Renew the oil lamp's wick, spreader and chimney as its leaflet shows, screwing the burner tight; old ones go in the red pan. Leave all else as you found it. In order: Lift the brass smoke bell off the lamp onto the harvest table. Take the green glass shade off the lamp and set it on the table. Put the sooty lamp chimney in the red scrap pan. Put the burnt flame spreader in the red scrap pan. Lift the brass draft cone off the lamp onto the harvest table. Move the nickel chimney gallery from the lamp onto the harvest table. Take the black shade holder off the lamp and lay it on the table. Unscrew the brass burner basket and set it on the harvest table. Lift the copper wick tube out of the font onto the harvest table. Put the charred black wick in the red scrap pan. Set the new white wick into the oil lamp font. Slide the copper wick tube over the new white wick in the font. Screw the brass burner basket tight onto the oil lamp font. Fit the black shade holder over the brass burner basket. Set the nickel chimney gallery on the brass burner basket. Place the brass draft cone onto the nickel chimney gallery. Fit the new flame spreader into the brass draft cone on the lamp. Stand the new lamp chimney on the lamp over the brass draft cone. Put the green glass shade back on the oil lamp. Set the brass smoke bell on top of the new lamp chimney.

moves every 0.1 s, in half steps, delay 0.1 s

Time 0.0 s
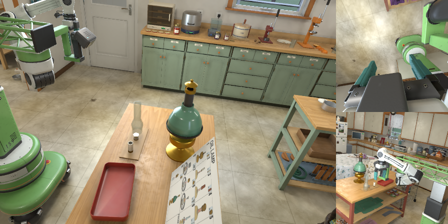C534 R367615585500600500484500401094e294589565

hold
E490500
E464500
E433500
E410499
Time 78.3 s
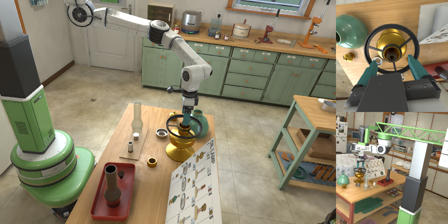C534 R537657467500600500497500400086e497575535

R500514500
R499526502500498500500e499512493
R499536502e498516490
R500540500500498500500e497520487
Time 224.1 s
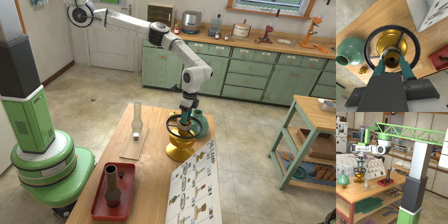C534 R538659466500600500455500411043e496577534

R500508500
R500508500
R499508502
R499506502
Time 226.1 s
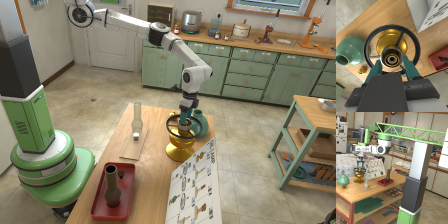C534 R537657466500600500459500409060e497577535

R450482484503466495500
R442500482502464496500
R440512482502464496500
R440516482503464495500
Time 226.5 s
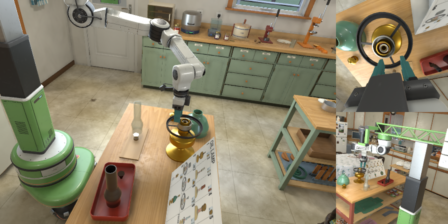C534 R527655463504600502480503402045e497573536

R441518484503464495500e501500485
R440520486503464495500
R439520492503464495500
R438520499503464495500
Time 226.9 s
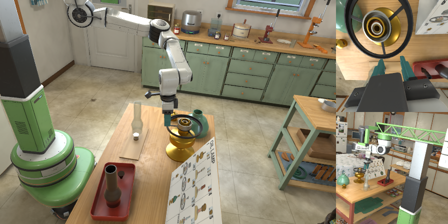C534 R514659460507600506507505400045e497574534

R439520506501464494500
R440522513500462496500e498510504
R443522521502462496500e498508504
R446522529503464495500
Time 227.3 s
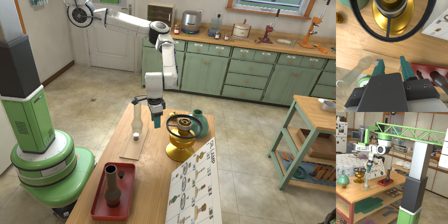C534 R501664462509599509535505406045e497577534

R447520534503464495500
R451520541503464495500
R455522542503464495500
R456522545503464495500e494518522
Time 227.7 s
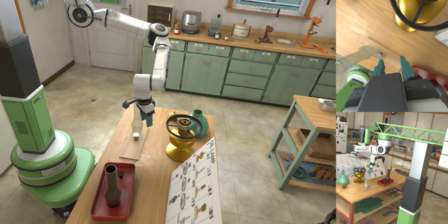C534 R490669470511598514558505419045e496580537

R458526544503464495500e494520522
R461532543503464495500e491526522
R464538538502462496500e488534519
R468544533502464496500
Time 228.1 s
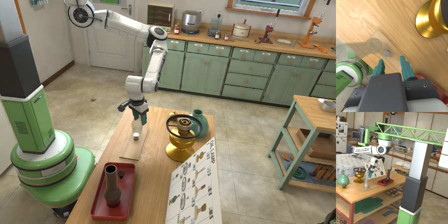C534 R480676480510598519581503441045e493587543

R476552526503466495500e480554514
R482552518503468495500e469570518
R491542509502474496500e470564516
R497528505502484496500e477544511
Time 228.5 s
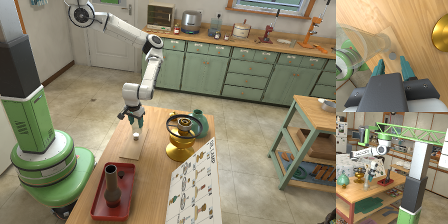C534 R476686484509597522591501460045e489597546

R499512502501492498500
hold
R500500500
hold
hold
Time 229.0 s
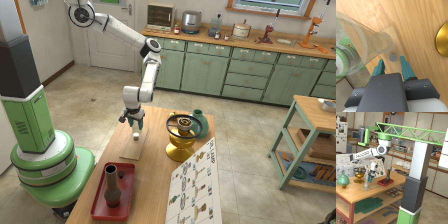C534 R476689484508597523594500465045e486602547

R501506498e495510502
R499516497e487522503
R498530499e477538506
R500542500e470548507
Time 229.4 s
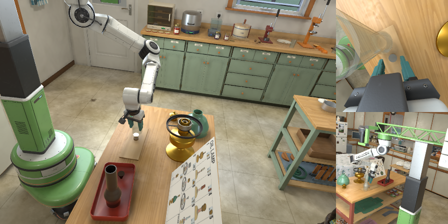C534 R476691484508597523594500465045e485605547

R500548500e468550506
R500546500e475536501
R500534500
R500522500
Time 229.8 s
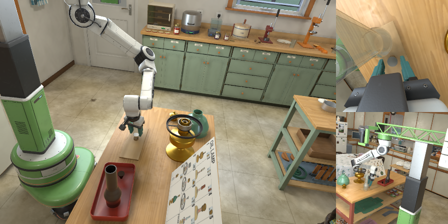C534 R476701484508597523594501465045e479614548

R498510499
hold
R500500500
R500500500498500499480
hold
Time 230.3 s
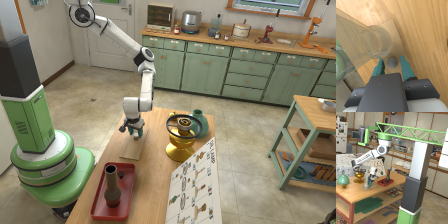C534 R476703484508597523594500465045e478616548

hold
hold
hold
hold
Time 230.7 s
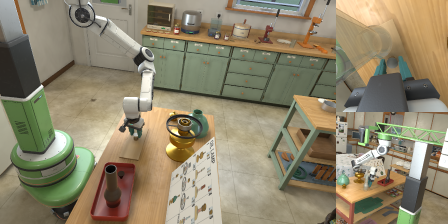C534 R476703484509597522594500465032e478616548

hold
hold
R500500500501500498494
hold
hold
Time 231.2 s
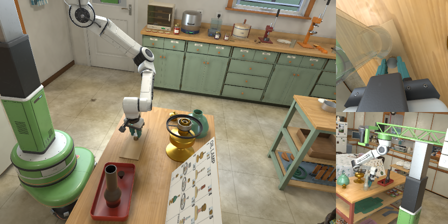C534 R476703484509597523594499465029e478616548

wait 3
R499484502e494506508
R499464502e489508517
R500444500
R501428498502504501500
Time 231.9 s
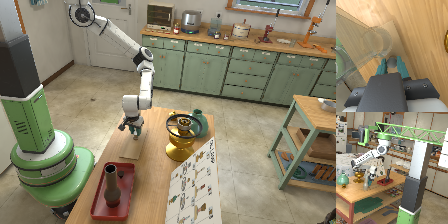C534 R476700484509597522594499465029e477617550

R504412493502516501500
R507404486500528500500e536450495
R514406471500534500500e548432475
R521412452500536500500e551428456
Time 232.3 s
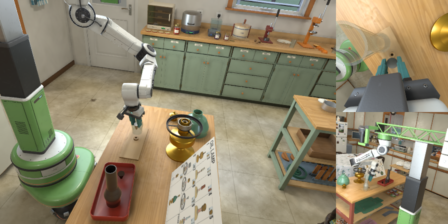C534 R477682483512597521589499454029e481609551

R526424433500538500500e541440440
R532438422500538500500e531452433
R536454413500538500500e523460427
R541466407500538500500e517462424
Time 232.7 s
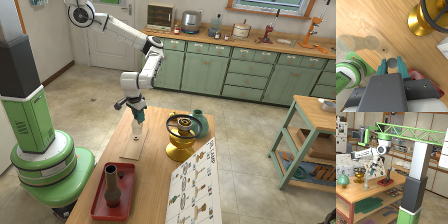C534 R482665469517597517573499432029e491596539

R548470408500538500500
R556472414498538499500
R570470434498538499500
R585468459498538499500
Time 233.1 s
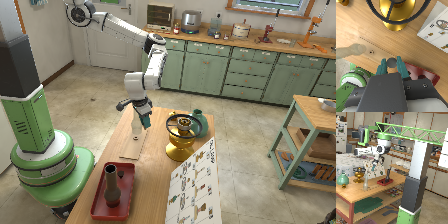C534 R494658448521597511547500412029e494587522

R595468493498536499500
R596470523498536499500
R591474547498538499500
R585478558501538498500
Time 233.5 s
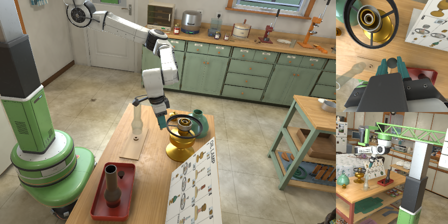C534 R512652447523597505525499403029e495583525

R583482563501538498500
R579488561500538500500e499484566
R572500558500534500500e497492552
R560514550501530498500e495504538
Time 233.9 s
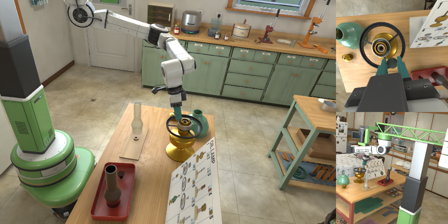C534 R530648459524597498496499400029e496579540

R535528528500520500500e494512522
R513530511
R500520500
hold
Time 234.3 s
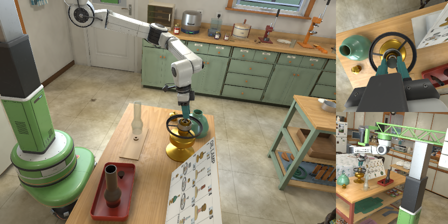C534 R539653466523597495482499402029e495581545

hold
hold
R500500500
R500504500501502498500
R500508500
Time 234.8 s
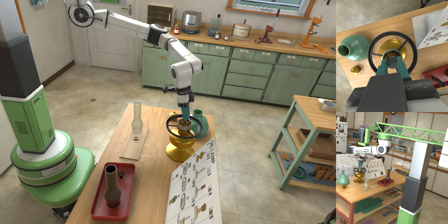C534 R539654466524597495482499402029e494582545

R499508502
R499508502
R500510500
R500510500
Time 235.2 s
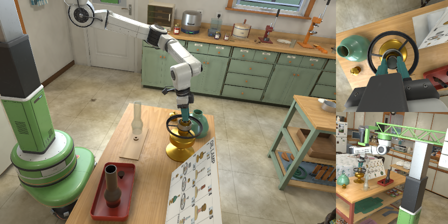C534 R538656466524597495481500402029e494583545

R500508500
R500508500
R498508499
R498506499
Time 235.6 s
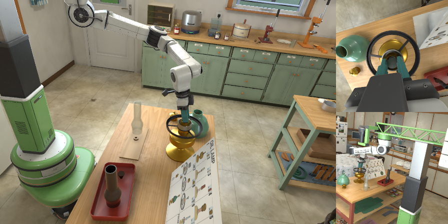C534 R539658466524597495481500402029e494584544

hold
hold
R500500500
hold
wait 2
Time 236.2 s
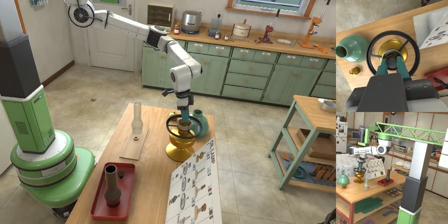C534 R539658466524597495481500402029e494584544

hold
hold
R500496500
R500492500
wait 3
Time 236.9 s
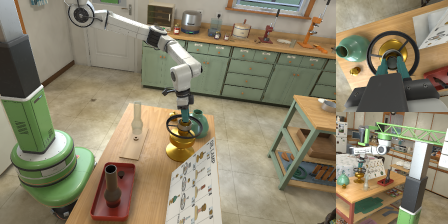C534 R539657466524597495481500402029e494584544

R498500499
R498504499498498499500
R498508499
R499508502
R500506500
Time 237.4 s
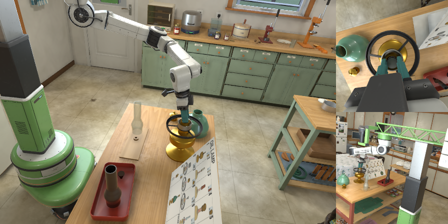C534 R538658466524597494482499402029e494584545

hold
R500500500
hold
hold
R500500500500500500516
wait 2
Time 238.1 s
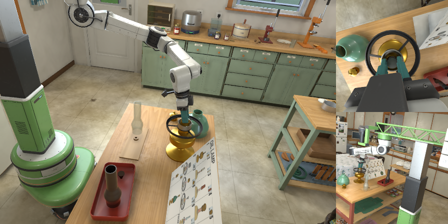C534 R538659466524597494482499402029e494585545

hold
R500500500
hold
hold
hold
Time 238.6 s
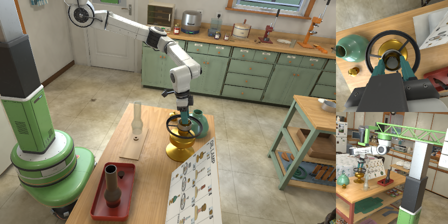C534 R538659466524597494482499402045e494585545

R500482500
R495464502501500503517
R473456514503504504500
R447462527502508505500e497480543
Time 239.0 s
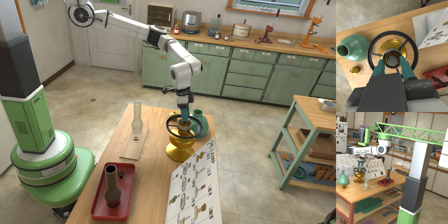C534 R538654467523597495481499402045e494583545

R422470540503510508500e491482558
R406482550504512511500e486488564
R398494553505512513500e482496565
R397498554505512512500e479500561
